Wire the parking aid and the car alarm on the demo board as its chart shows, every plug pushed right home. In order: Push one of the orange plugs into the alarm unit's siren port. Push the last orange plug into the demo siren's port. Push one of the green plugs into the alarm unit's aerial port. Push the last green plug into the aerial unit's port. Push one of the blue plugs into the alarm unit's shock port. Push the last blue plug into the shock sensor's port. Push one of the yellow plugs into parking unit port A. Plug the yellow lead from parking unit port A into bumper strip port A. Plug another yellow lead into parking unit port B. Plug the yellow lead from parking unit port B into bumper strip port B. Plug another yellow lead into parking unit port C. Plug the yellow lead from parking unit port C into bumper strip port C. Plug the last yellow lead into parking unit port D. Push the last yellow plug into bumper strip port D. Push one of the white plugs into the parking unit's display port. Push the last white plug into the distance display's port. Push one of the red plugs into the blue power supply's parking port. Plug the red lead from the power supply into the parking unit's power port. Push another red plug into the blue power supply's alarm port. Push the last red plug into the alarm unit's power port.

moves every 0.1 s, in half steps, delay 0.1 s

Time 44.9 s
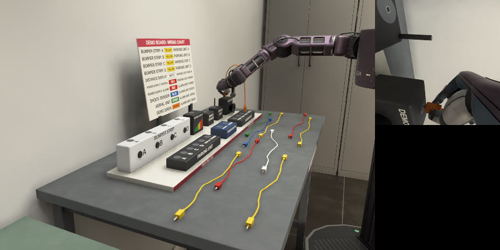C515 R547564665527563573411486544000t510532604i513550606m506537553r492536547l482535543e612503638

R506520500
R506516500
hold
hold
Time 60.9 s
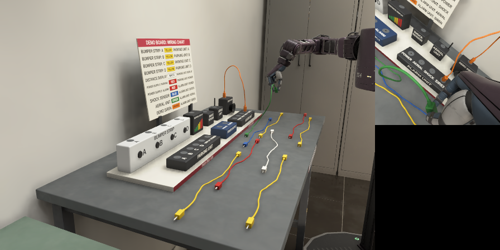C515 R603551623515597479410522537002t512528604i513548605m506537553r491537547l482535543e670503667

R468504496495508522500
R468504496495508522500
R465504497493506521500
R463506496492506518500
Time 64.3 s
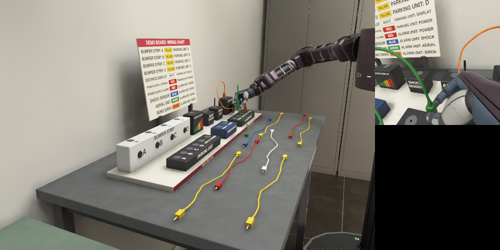C515 R559571619466564431410500544002t512528604i513548605m506537553r491537547l482535543e651517662

R503512497
R501512498
R501510498
R501510498
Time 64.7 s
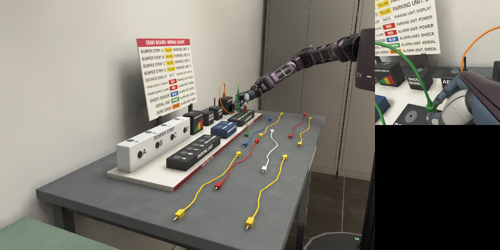C515 R559573618466564431410500544002t512528604i513548605m506537553r491537547l482535543e651518662

R501508498
R500508500
R500508500
hold
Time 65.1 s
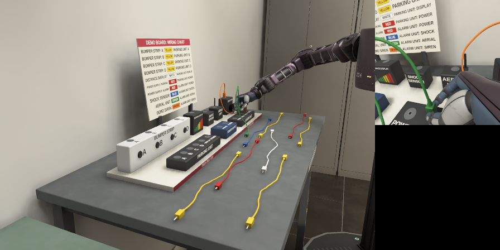C515 R559575618466565431410500544002t512528604i513548605m506537553r491537547l482535543e651520662

hold
R501500498500500500500
hold
hold
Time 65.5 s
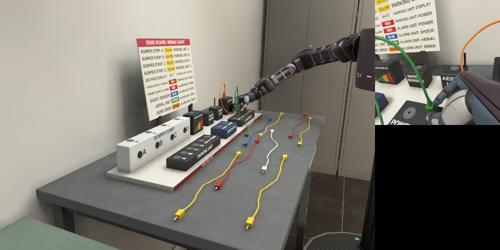C515 R559576618466565432410500544002t513528604i513548605m506537553r491537547l482535543e651520661

hold
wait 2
R500500500t501517495i503483494
Rt503527489i505474487r500499501l500500501
R501502498t504533484i507468481r500499500
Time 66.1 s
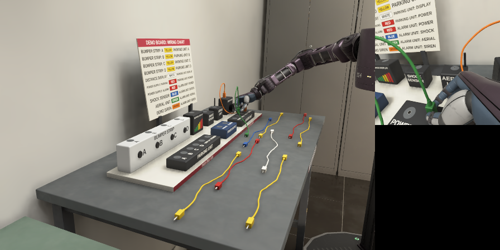C515 R559576618466565432410500544002t513528604i513548606m506537553r491537547l482535543e651520661

R501506496t504533483i507468480
R501508496i507467480r500501499l500500499
R503510497
R501510496
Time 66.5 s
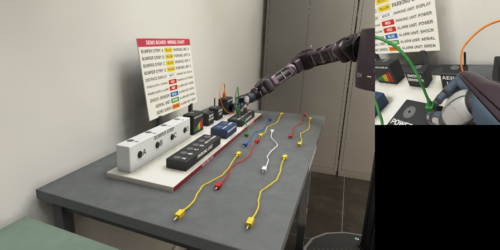C515 R559576618466565432410499544001t512529604i514548606m506537553r491536547l481535543e651520661

R501512496
R501514496
R501516496
R501518496
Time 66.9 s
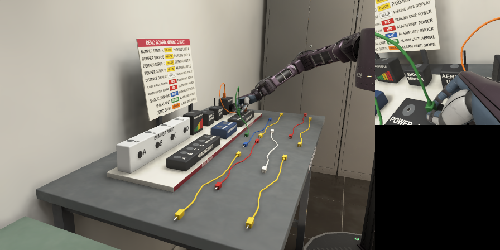C515 R560577618466564432410499544001t512529604i514548606m506537553r492537547l481535543e651522661

R501520496
R499518496
R501518496
hold
